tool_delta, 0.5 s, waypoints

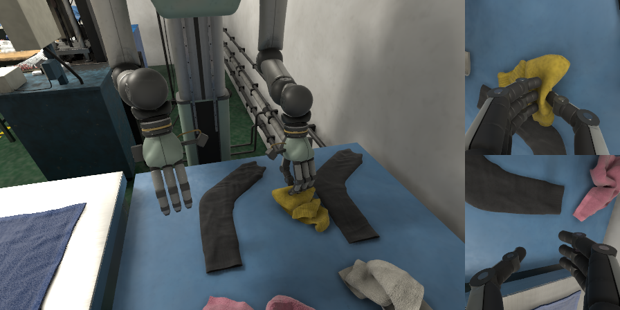R -134 397 353, 14 93 -35, 33 -37 -87, 50, tips 0 -35 145, 23 32 146, 0 33 147, -23 33 146. L 164 482 467, 5 95 -32, -47 30 83, 9, tips 0 14 145, 23 -11 146, 0 -13 147, -23 -12 147. Base. Camera 1378, -1 62 78, 100 2 0

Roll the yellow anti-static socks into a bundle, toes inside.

R500500500500500500501t500499500i500501500m500500500r500500500 L504497497469489499497t500499499i500500501m500502499r500500499 B500500500
